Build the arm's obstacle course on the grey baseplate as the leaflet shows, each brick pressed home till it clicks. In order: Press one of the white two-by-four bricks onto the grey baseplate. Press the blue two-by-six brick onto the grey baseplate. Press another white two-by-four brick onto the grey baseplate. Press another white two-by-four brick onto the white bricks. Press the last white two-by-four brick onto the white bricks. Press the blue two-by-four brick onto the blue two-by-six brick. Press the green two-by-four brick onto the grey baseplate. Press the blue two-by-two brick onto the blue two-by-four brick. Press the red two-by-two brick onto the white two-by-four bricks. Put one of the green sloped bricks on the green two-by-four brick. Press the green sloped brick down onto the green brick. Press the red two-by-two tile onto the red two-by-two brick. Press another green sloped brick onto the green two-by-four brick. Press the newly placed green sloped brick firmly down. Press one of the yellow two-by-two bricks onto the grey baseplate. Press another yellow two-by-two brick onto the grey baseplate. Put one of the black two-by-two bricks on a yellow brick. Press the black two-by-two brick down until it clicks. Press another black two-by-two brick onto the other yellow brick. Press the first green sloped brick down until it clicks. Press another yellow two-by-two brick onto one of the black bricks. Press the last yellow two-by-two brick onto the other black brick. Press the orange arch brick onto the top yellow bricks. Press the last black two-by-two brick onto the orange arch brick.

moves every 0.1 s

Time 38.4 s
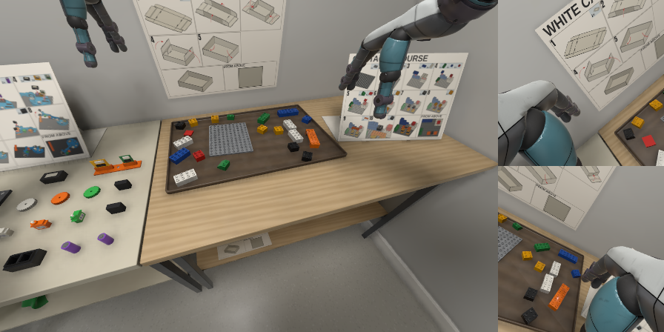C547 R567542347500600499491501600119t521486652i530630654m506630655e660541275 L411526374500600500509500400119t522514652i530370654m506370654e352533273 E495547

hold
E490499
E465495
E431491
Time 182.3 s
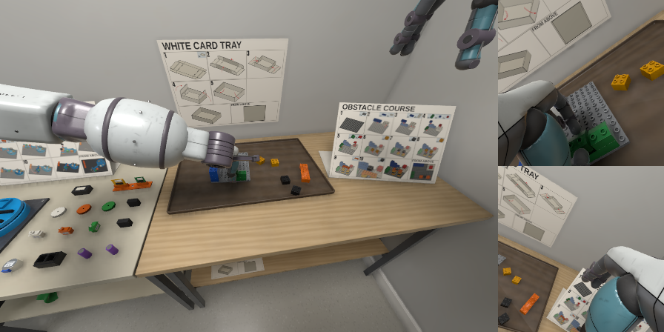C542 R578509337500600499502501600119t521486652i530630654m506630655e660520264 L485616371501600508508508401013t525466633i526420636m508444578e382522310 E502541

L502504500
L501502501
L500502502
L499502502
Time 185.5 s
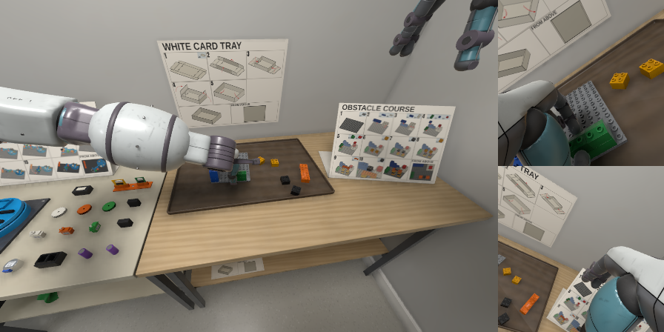C542 R578509337500600499502501600119t521486652i530630654m506630655e660521264 L486618371502600509508509401017t525469634i526418635m508444578e382523311 E502541

L500490500t500506500i499492500m500500507
L500484501499500500500t500502500m500499508
L500481507497500501500m500500508
L501483512495500501500t500499500m500501506
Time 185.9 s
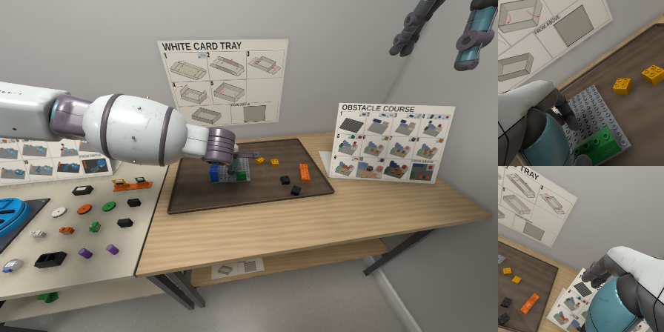C542 R578509337500600499502501600119t521486652i530630654m506630655e660521264 L486612372501600507508507401026t525474634i525410635m508445587e382521310 E502541

L501492513494500501500m500501505e508490503
L500503512494500501500e507497504
L500509508m500500502e506502504
L500510503e501505502
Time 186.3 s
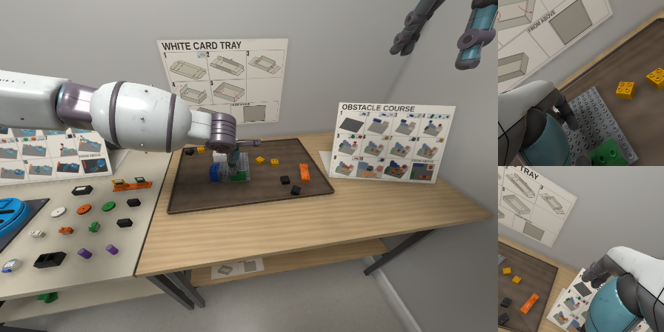C542 R578509337500600499502501600119t521486652i530630654m506630655e659520264 L486611376500600500508500400025t525473634i525410635m508446592e385518311 E502541

L500509499e500504501
L499508500
L500511500
L499512501t500501501
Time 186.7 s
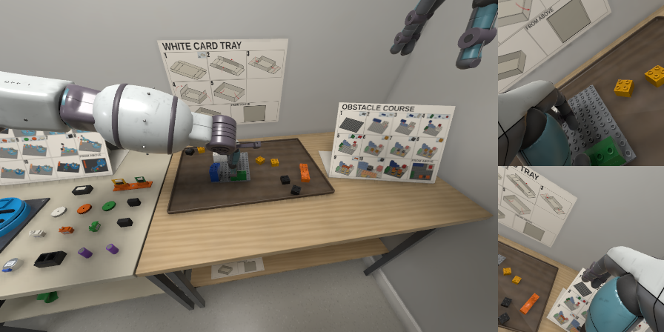C542 R578509337500600499502501600119t521486652i530630654m506630655e659520265 L486613377500600500508500400024t524472632i525410635m508446593e385519312 E502541

L499512501t500501502
Lt500502503
L499507502
L498502502
